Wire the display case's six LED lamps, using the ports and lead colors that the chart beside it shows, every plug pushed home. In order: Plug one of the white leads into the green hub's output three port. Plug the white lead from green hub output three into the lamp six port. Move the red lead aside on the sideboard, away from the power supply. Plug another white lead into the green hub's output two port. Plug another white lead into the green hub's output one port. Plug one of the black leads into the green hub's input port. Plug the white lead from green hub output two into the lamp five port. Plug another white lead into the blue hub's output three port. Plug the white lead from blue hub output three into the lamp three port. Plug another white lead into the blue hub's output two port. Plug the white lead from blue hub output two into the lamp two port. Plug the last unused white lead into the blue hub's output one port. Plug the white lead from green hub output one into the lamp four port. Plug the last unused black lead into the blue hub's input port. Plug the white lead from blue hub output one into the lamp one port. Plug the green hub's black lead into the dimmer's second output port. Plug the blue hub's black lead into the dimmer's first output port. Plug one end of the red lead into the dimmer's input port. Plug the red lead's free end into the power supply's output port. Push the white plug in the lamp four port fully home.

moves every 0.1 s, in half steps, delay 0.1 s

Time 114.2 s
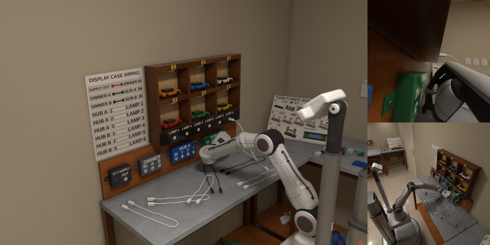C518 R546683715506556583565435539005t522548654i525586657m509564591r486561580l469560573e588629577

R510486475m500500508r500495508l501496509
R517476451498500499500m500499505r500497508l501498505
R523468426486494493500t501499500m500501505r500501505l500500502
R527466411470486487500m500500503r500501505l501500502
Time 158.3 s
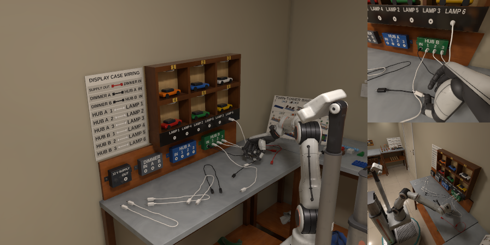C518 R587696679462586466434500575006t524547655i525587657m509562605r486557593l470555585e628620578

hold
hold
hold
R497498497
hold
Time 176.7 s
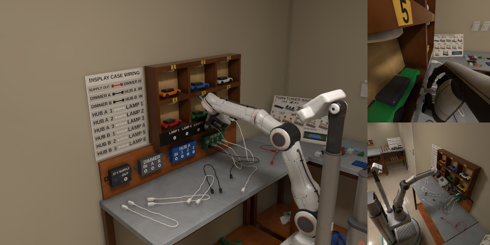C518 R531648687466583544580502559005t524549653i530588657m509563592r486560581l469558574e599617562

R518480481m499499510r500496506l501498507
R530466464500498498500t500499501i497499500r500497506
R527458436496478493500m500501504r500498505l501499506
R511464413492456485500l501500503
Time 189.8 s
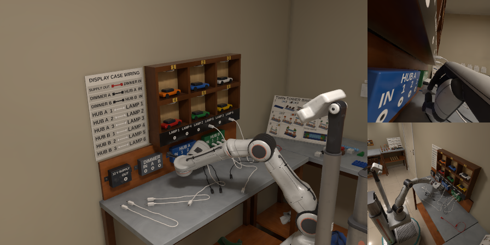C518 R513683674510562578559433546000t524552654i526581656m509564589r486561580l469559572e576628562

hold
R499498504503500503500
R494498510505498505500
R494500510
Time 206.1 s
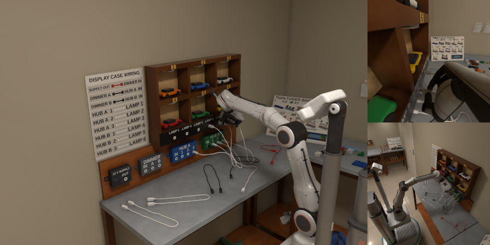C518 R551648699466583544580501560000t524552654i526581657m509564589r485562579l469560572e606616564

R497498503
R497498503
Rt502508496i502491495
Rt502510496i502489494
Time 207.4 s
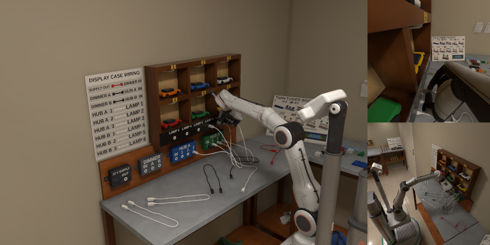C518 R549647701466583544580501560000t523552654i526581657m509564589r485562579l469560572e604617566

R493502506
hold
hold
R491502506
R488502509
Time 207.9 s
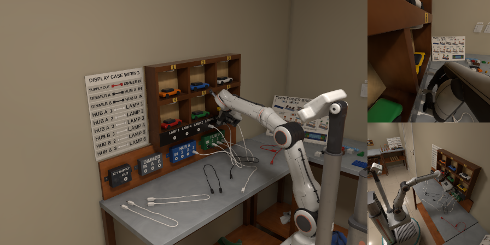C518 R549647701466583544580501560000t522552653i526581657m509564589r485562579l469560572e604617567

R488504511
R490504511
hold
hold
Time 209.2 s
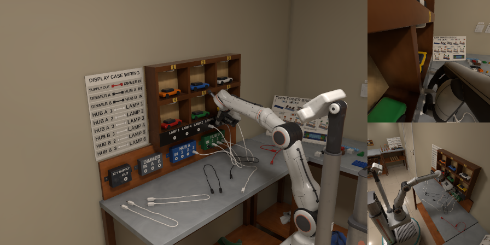C518 R547648702466583544580501560005t521548653i525585657m509564589r485562579l468559572e603618568

Rt501500500i500502499m500499504r500499502l500499502
Rt502499501i500501500m500498509r501495505l501497507
Rt503499501i500501500m500497511r500498507l501498505
Rm500499510r501496507l502498507
Rm500500503r500499509l501499506
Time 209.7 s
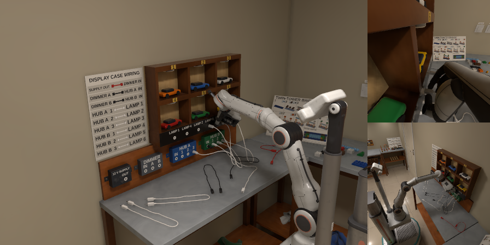C518 R547648702466583544580501560005t523547654i525587657m509561599r486558585l469557578e603618567

R501496498m500500503
Rm500500503
Rr500501502l501500502
R502498500
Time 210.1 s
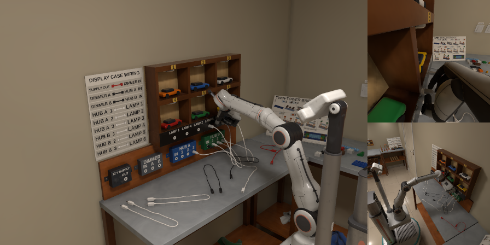C518 R547648702466583544580501560005t524547654i525587657m509561604r486557593l470556584e603618567

Rm500501502
R510490491
R525476475
R525462451500496500500
R505452422501490498500
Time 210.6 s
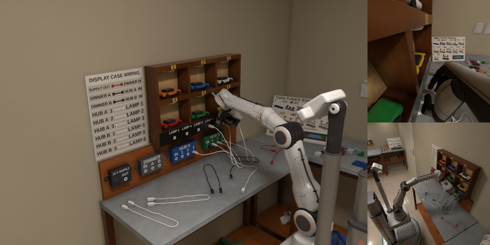C518 R551645699466583544580501560006t524547654i525587657m509561605r486557594l470556585e607615562

R475462407503484495500
R448478399502478493500
R430496402500474492500
R421510406499472494500
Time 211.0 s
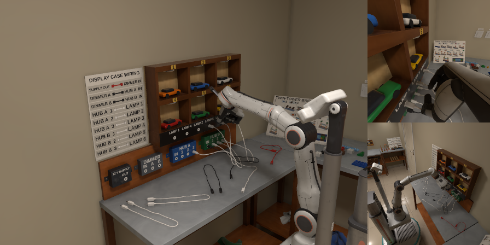C518 R544638679463583542571496571006t524547654i525587657m509561606r486557594l470556585e614611549

R421524413499472496500
R419532413497472497500
R420540417495474497500
R423548420496476499500
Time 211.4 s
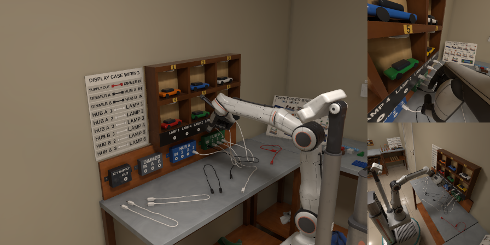C518 R526644659459585534555494583006t524547654i525587657m509561606r486557594l470556585e617610543

R423552422496476499500
R423554420496474499500
R425554424494474500500
R426556426494476501500
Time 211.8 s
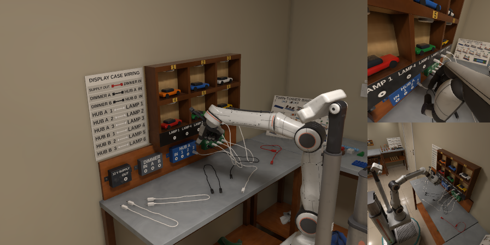C518 R509655641456586524540494592006t524547654i525587657m509561606r486557594l470556585e617610541

R426558426496476501500
R426560426496476501500
R426560426496476501500
R425562424496476501500
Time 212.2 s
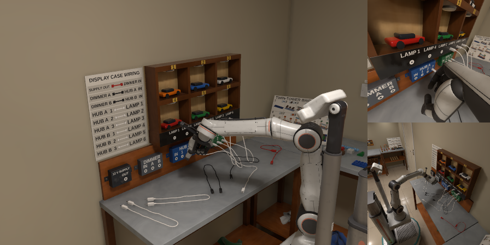C518 R492668624453587515524496597006t524547654i525587657m509561606r486557594l470556585e613610541

R428560425496476501500
R427562423496474501500
R430560425497476503500
R433558428497476503500
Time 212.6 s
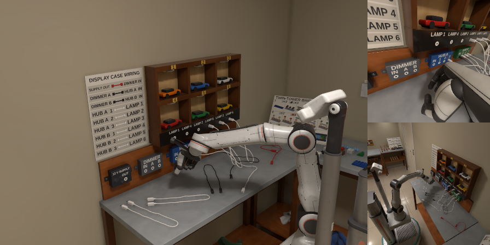C518 R476682607452588505506498600006t524547654i525587657m509561606r486557594l470556585e606611542

R439552435497478503500
R448544447497482503500
R461534458499486502500
R472522470499490502500
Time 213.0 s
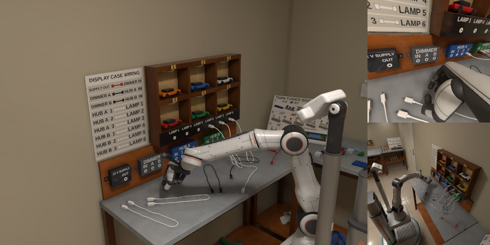C518 R464693594451587496492499600006t524547654i525587657m509561606r486557594l470556585e599613542

R483514482499492502500
R494504493
hold
hold
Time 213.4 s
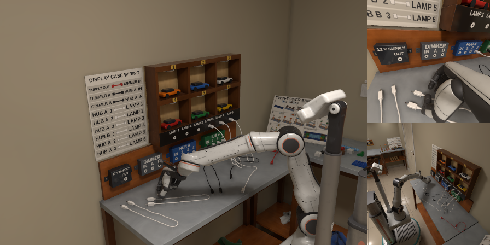C518 R460696590451587494487500599006t524547654i525587657m509561606r486557594l470556585e598614542

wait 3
R502498501
hold
R502498501
hold
hold
R484500510t500494500i499505499
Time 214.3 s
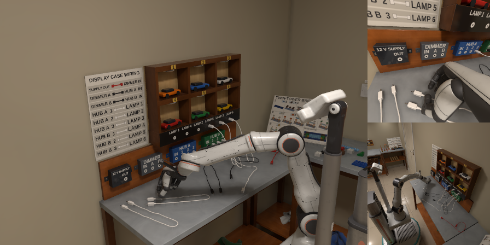C518 R460696590450587494487500599006t524547654i525587657m509561606r486557594l470556585e598614542

R464502519t500488500i499511499
R454506524t499484503i498515503
R460506520t496484513i497517514
R478510512t497486518i498511517
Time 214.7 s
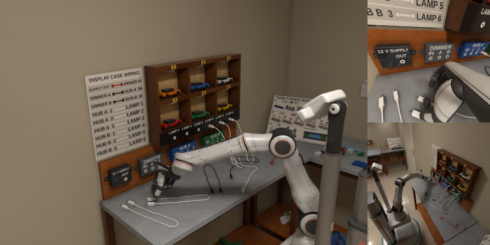C518 R451697595451587494487500599030t523531659i523603662m509562606r486557594l470556585e589617544

R495514503t499489515
R504512499t499491508i499503506
R504508499t499498502
Ri500502501
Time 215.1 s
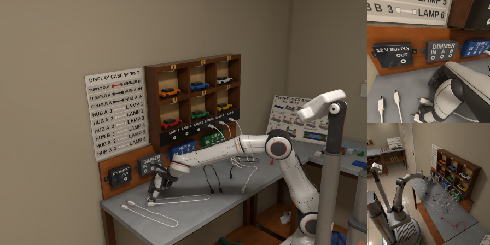C518 R450699595450587494487500599044t522521674i521611675m509562606r486557594l470556585e588618545

R502506500t499499498
hold
Rt496502497
Rt496503498
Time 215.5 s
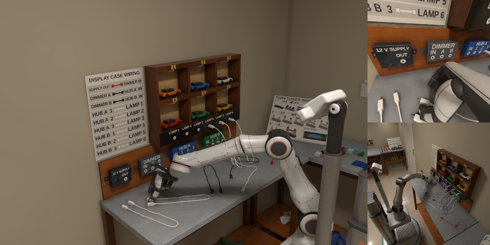C518 R450700595450587494488500599044t521521672i522611675m509562606r486557594l470556585e588618545

R502502500498500500500t495503498i499501500
R500502502t498501499
R501502506t498501499
R502502510t501501500
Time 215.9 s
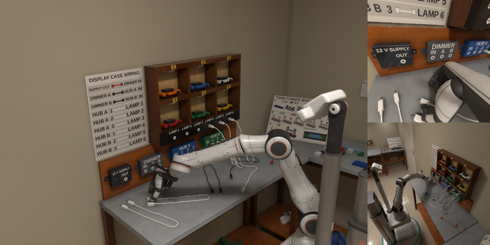C518 R450699596450586494488500599040t517524670i521609674m509562606r486557594l470556585e588618545

R501502512t504499502i500503500
R501502514t504498503
R500502516
R501502520i499504501
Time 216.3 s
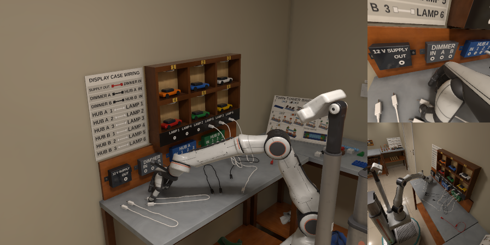C518 R450700598450586494487500599043t521521673i522611674m509562606r486557594l470556585e587618546

R501502520t500502501
R500502518t500502500
R501504512t499502500
Rt497503499
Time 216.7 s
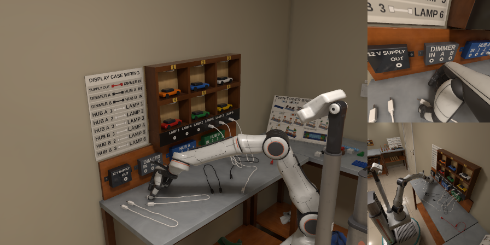C518 R449699602450586494487500599042t522523673i521610675m509562606r486557594l470556585e586619547

Rt500504499
Rt500505498i500504500
Rt500505498
Rt499499500
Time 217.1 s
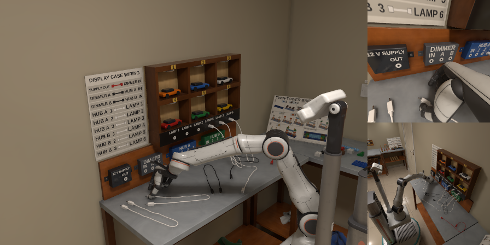C518 R449699602450586494487500599037t521528671i522611675m509562606r486557594l470556585e586619547

Rt499495502
R504498501t501495500i500497492
R504482501t501501493i501490482
R505474497500502500500t502510482i502487483
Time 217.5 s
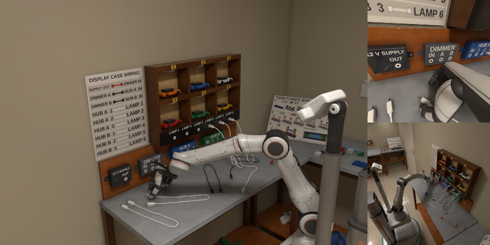C518 R449699602450586493488500599038t522525671i522606666m509562606r486557594l470556585e586619547

R514480490500508500500i502489490
R523494484500514500500t502509490i502490498
R526498481500514500500t501507498i501488500
R524498482500514500500t501506500i501495500
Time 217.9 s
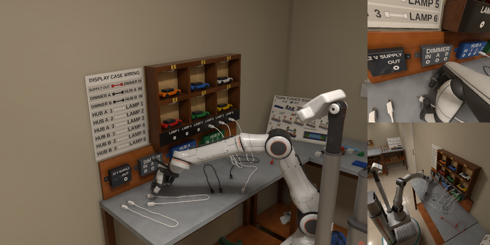C518 R453696600450586498496500600018t524537655i525592657m509562606r486557594l470556585e589617545

R525498484500516498500i500495500
R525498484500514498500t500503500
R527498483500514500500i500497500
R521500486500512500500t500503500
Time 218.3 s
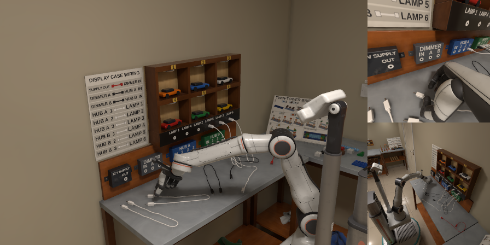C518 R458696596450586503507500600011t524542655i525588657m509562606r486557594l470556585e591616543

R512498491t500504500
Rt500501499i500497499
Rt501507497i502492497m500500496r500500497l500500497
Rt500500499i500499500m499500500r500499500l500499500
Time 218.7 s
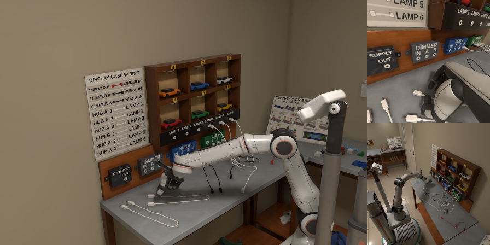C518 R460696595450586505510500600006t524546654i525585656m509561605r486557593l470556584e591616542

R496502501t500501501i500502501m500500501r500500501l500500501
R484512502r500500502
R474522504500498500500t500500501
R470526503
